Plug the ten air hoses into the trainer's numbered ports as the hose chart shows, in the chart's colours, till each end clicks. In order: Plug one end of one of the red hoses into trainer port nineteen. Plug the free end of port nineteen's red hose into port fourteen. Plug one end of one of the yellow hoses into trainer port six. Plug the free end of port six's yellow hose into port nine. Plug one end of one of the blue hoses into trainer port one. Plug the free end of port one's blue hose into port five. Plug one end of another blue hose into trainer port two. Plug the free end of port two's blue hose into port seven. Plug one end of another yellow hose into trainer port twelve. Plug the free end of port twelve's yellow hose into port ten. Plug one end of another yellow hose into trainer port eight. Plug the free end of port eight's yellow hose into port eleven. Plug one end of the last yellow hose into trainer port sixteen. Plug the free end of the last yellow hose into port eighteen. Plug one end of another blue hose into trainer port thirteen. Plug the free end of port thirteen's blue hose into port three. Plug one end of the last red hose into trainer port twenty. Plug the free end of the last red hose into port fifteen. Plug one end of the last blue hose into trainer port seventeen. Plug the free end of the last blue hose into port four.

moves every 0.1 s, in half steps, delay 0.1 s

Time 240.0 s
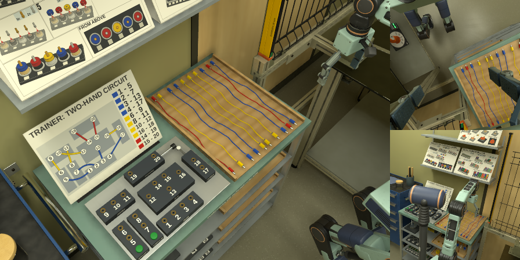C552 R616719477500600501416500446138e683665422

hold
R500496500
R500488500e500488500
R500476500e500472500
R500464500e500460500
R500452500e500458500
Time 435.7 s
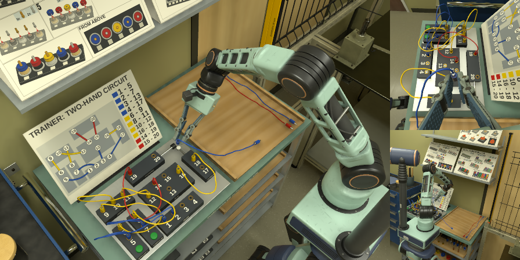C552 R487748434459584464417482553013e556641397

R477596436469522502500e444552517
R484600457478516502500e444558521
R488594472488510501500
R494574485
R498550492500502500500
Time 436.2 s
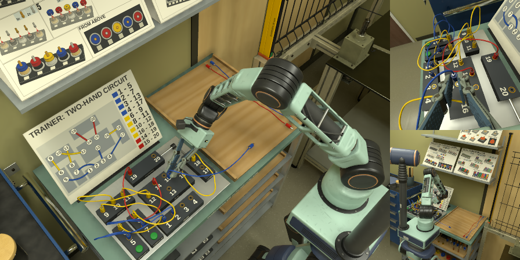C552 R480772415450571450429500571013e542654401

R501524498
R502508499500500500500
hold
hold
hold
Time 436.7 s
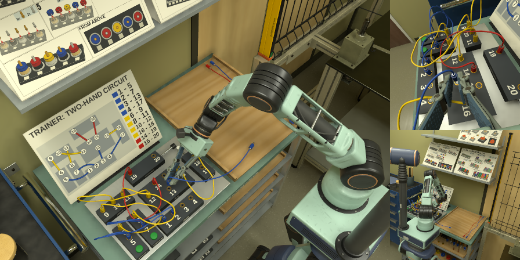C552 R480779414450571451430500571013e539658403

hold
R498504499502498499500
R498508499502498501500
R499512498
R500512500
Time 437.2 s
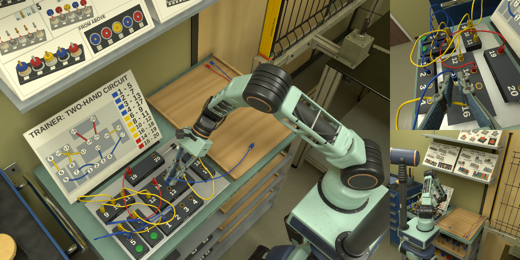C552 R479780413450571451429499571013e539659403

R500510500
R500510500502500499500
R500510500
R500510500
R500510500
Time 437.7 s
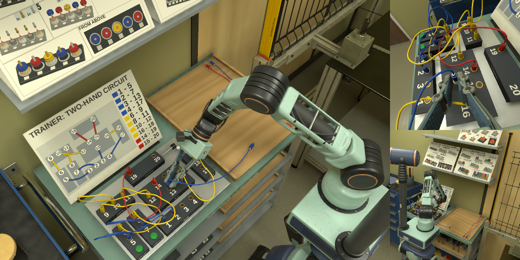C552 R479783413450571451429499571013e538661403

R500510500
R500512500
R500514500
R500516500
R500516500
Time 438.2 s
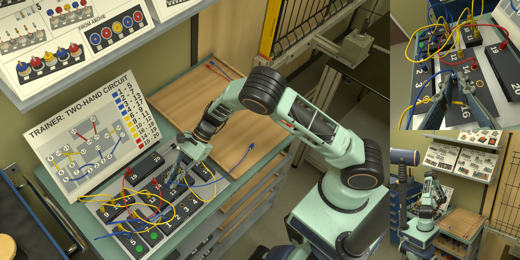C552 R480785413449571451429498571013e537662404

R498520501
R498524501
R500526500
R498502501500500500500
R498502501501500498500
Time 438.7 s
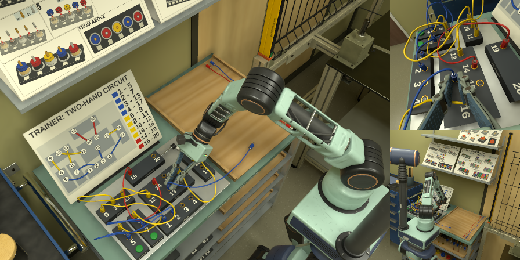C552 R479786413449570450429498570013e536664405

hold
R500502500
hold
hold
R500502500499500498510
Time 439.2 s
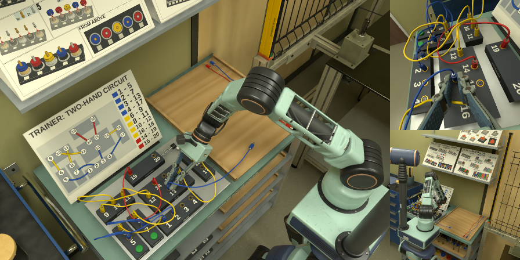C552 R479786413449571451429498570013e536663405

R501502502501500498500
hold
hold
hold
hold
R505480505
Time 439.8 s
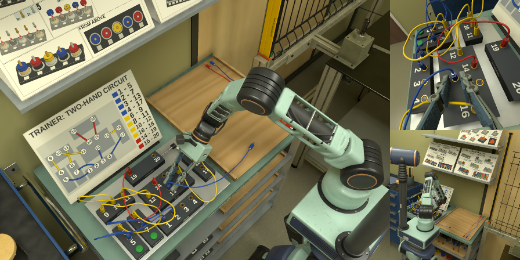C552 R480787413450572451429499570023e536663405

R514456515503502497500
R528430528510502489500
R538414535515502479500e552428453
R541400539523502471500e561424434
R539396537528502466500e565432427
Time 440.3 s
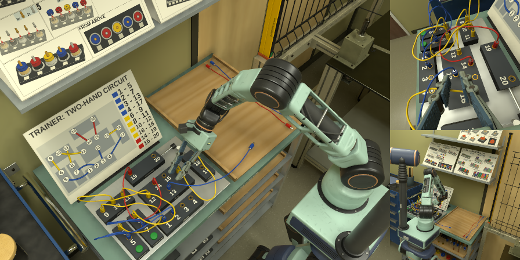C552 R485773419455578457430499572023e545651399

R539396537531502463500e561446428
R546408540533502462500e547464436
R563444551533504462500
R585482562533504462500
R599506569531504461500
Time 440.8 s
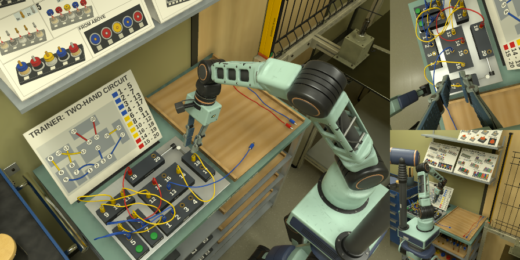C552 R498749430483597483433501574023e559638382

R604514572531504461500
R606518573531504463500e470524465
R606522573531502463500
R602530570533502462500
R594546564533504460500
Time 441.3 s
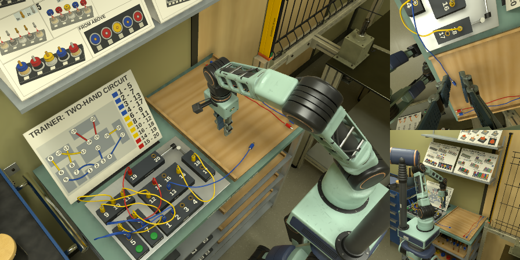C552 R523752447512599508436502577023e554642374

R574572553533504460500
R557594543533504462500
R544598534530502465500
R536588526525502470500
R528570519521502478500
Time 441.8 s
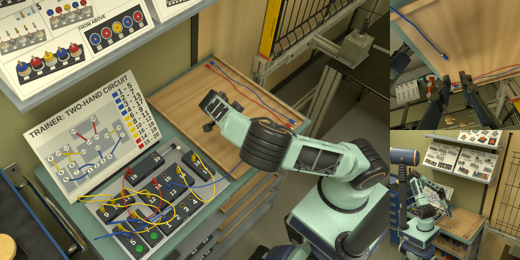C552 R544772462548581535439501579023e533668366

R518548512515500486500
R507522504
R502506501
hold
hold
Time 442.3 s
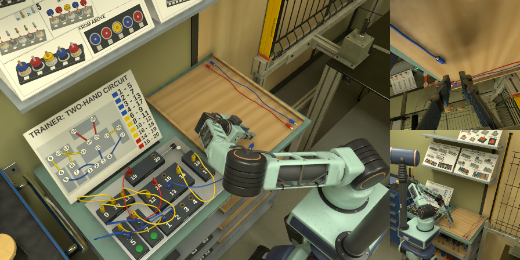C552 R548783465557570543440499580023e526686363

hold
R503506495500492500500
R507512488500484500500
R507518481500476500500
R508522477500470500500
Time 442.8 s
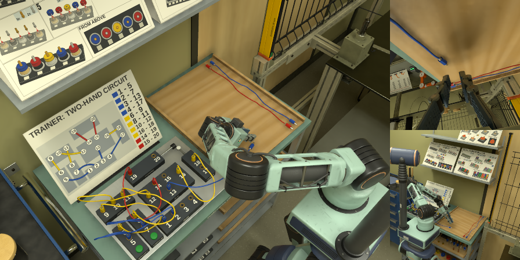C552 R549784464554570546435499576023e527685360

R510522477498468501500
R511522478498470501500
R507526486500478500500
R504528491500488500500
R501530496500494500500
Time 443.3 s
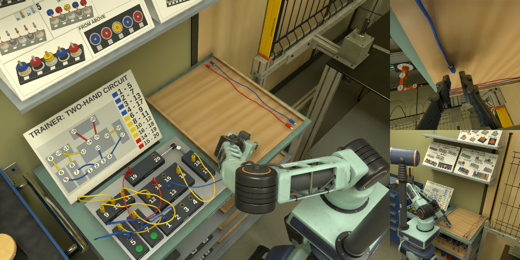C552 R552791458540570559417500556023e531684351

R499528498
R500518500
hold
R500502500498500501490
R500502500498500501477
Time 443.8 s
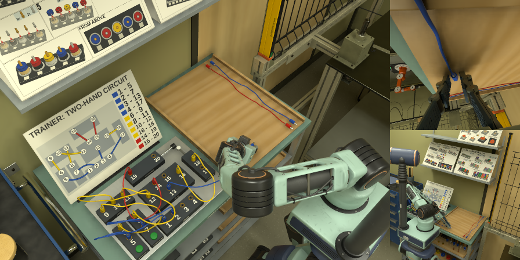C552 R552796457539570560416500555023e530688351

hold
R500502500500500500500
hold
hold
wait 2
R499480496
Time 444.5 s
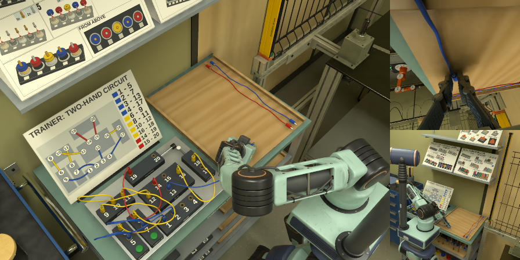C552 R552796458539570559416500555013e530687351

R494454493499500502500
R488424487493502506500
R482406480486502510500
R477396475476504519500
R469392471467506525500
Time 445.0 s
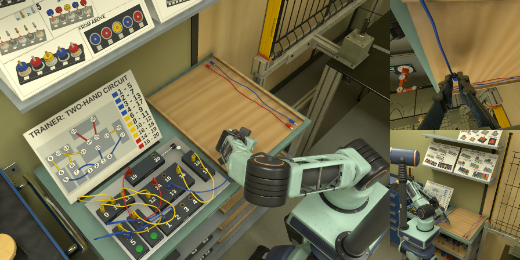C552 R549781455535576555417499555013e538671351

R464396466464506528500
R458408459462506529500
R447424448462506529500
R436444440462506529500
R425464427461506531500
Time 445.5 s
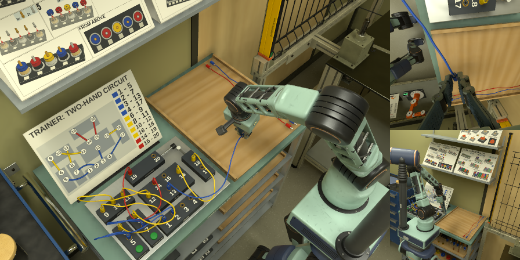C552 R539756444514596526420496560013e567636367

R416478419461506531500
R413484415461506531500
R413484414461504533500e513492532
R413488415459504534500e500498525
R415496415459506534500e486506524
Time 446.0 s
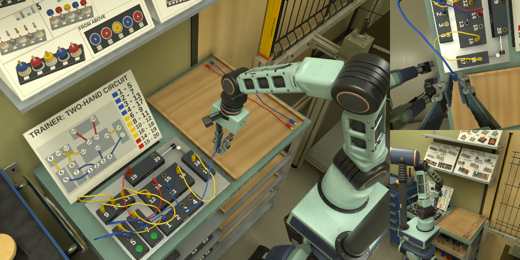C552 R517749423487599491424496565013e577629378

R422518424459506534500e461514525
R430542432461506533500e435528528
R439572444463506533500e407548533
R450594453467506530500e389570540
R465598468475504521500e392578539
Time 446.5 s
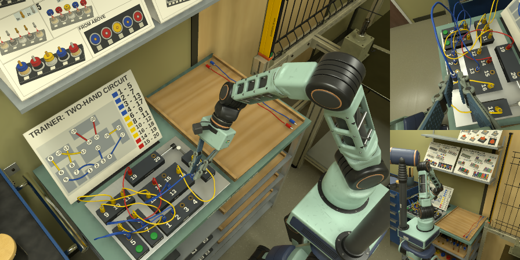C552 R498757403460582459428499570013e563635385

R476592480485504514500e411574530
R486572487e439558518
R494552493e461540508
R499526496500500500500
hold
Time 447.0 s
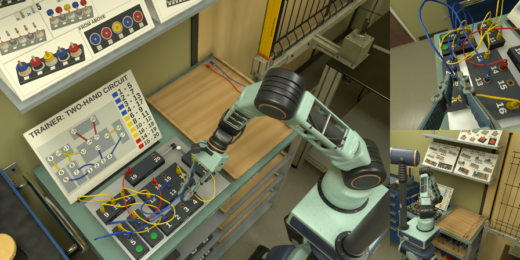C552 R492777398450571451430500571013e543652391

R500502500
hold
hold
R500504500501498502500
R500508500
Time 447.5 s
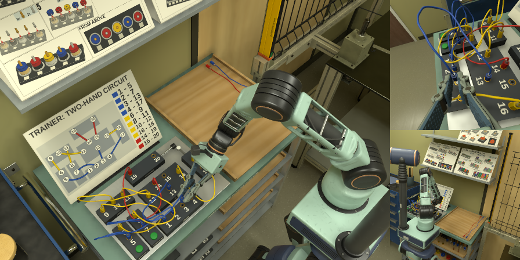C552 R492779398450571451430500571013e542653392

R500512500501498502500
R500512500
R498510501
R498510501
R500510500
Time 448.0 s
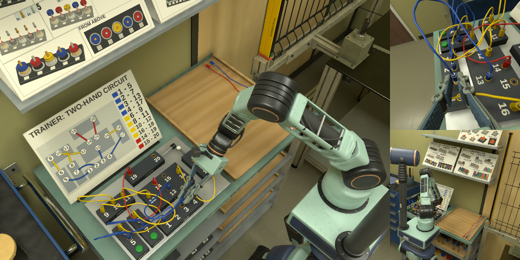C552 R491782398450571450429498570013e540655393

R502510499
R500510500
R500510500
R500512500
R500514500
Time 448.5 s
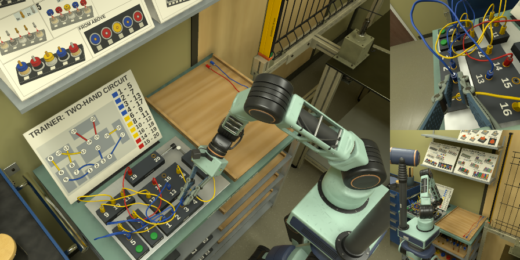C552 R492784398449570450429498570013e539657393

R500516500
R500516500
R500520500
R500522500
R500524500
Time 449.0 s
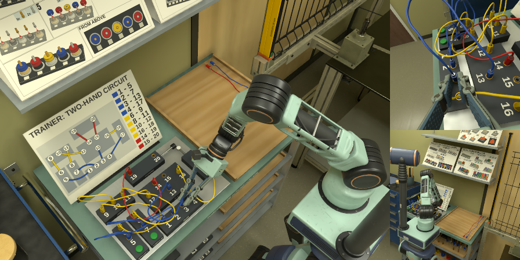C552 R492786398449569449429498570013e537659394

R500522500
R500526500
R498502501499500498500
R500500500503502495500
hold
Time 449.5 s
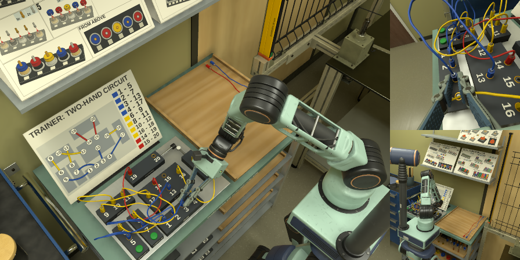C552 R491787398448568449428498570013e536660396

R500502500502500499500
hold
hold
hold
R501502502502500499510
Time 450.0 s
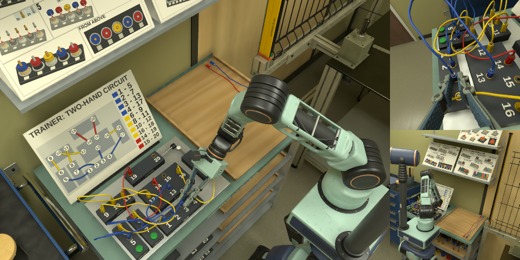C552 R491787397449570450429498570013e537660395

hold
hold
hold
hold
hold
R508478506502500499500
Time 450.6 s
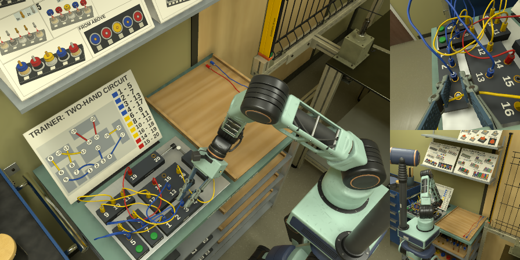C552 R491787398449570450429498570023e537659394

R517452516504498499500
R531426529510494499500
R539408537518488499500e575422480
R541390539524482498500e599412469
R539386539529480499500e616414469
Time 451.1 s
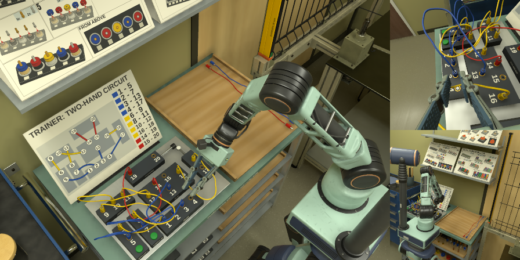C552 R497772403451574454426493567023e549646392

R537394552531478498500
R537408571534476497500
R538448597534476497500
R542486617533478499500
R545506629531478498500
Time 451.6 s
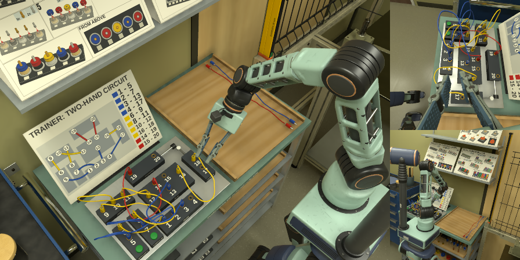C552 R508747420460586469414477546023e575630388

R547508628529480499500e471514524
R546508626531480498500
R544510627531480498500
R547510628531480500500
R547508628531480500500
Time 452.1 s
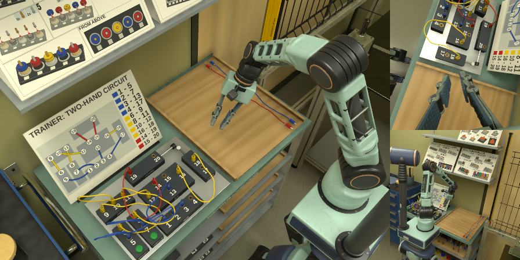C552 R520749454465593486407468521023e569633397

R545506623532480498500e480518541
R544508625532480498500e481520544
R542508625531482500500e489522551
R544506625531482500500e497522557
R546506624531480500500e501522560
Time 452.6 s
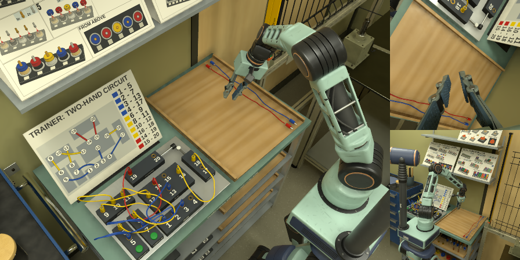C552 R533751489467594506406467493023e564639410

R542508625533480499500e503526565
R525520626533480499500e502532568
R506532623533480501500e498542571
R478550613533480501500
R454562606533480501500
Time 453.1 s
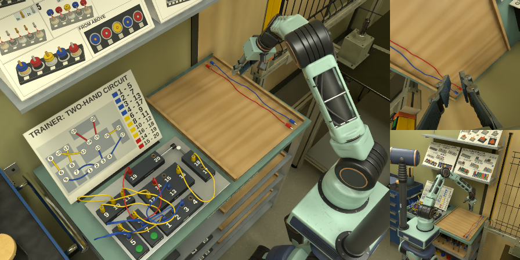C552 R542755522464590526410473466023e564648429

R441566598533482499500
R441568596533482499500e488576563
R441570596532482502500e492584564
R441570596532482502500e497592565
R445562589530482502500e503592557
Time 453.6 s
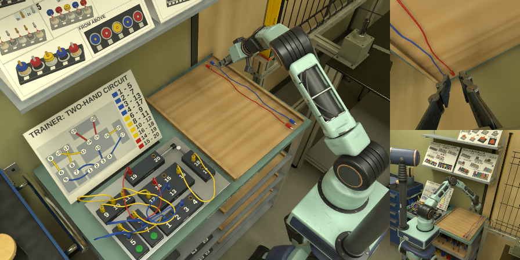C552 R528774550458580543418487444023e561668448

R448556578528484503500
R460542560521488503500
R472526541515492502500
R483512521
R493504506504500501500
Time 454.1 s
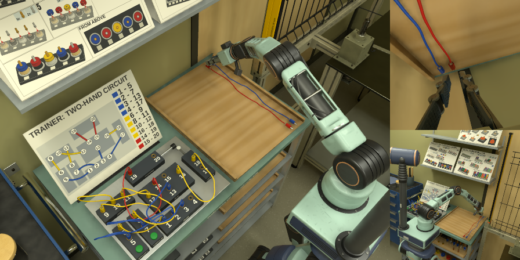C552 R517787569452571552427500432023e562690460

hold
hold
hold
R498500499
R498510499
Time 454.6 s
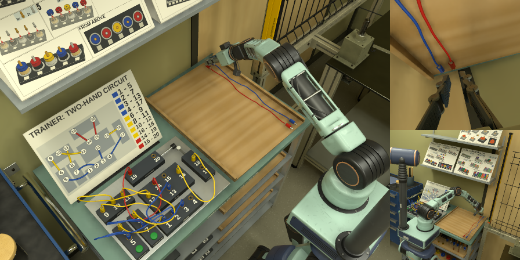C552 R517787570451570553427501432023e562691460

R499528496498500499500
R499538496
R499536498
R500524500
R500512500
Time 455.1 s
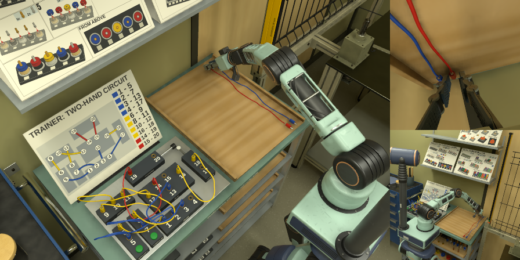C552 R516795569452570552427501432023e562695461

hold
hold
R500502500500500500477
hold
hold
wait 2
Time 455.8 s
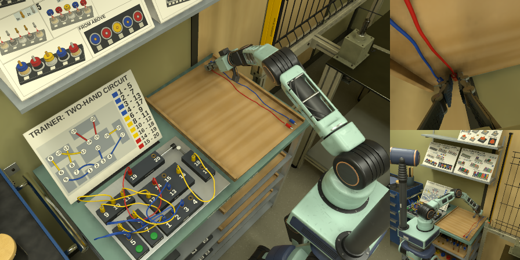C552 R516795569452570553427501432014e562696462

hold
hold
hold
R503478495
R506452490498500501500
R509422479492504500500
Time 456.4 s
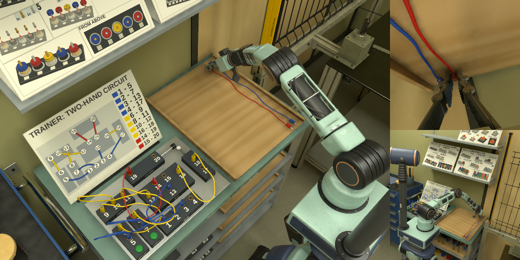C552 R517794569452570552427501432013e563694461

R512408466484510500500e480422458
R513398449473518499500
R515398432465524499500
R513408418461528500500
R506424405458528499500
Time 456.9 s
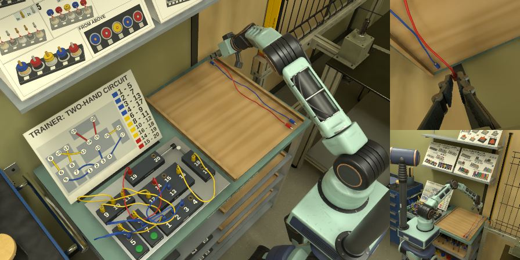C552 R520770557457578545419488442013e558673449

R498442393458528499500e471452431
R491458382458528499500e474460432
R485468376459528501500e481462435
R485472374458528499500
R483476374458526499500
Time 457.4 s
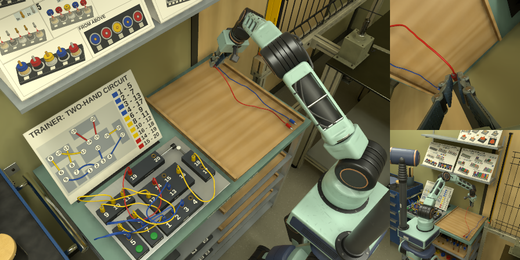C552 R519755528465590524408471473013e553659430

R478478378458526499500
R462480382459528501500
R447482386456528499500e484494465
R430488392456526499500e477508475
R418494402459526501500e477514483
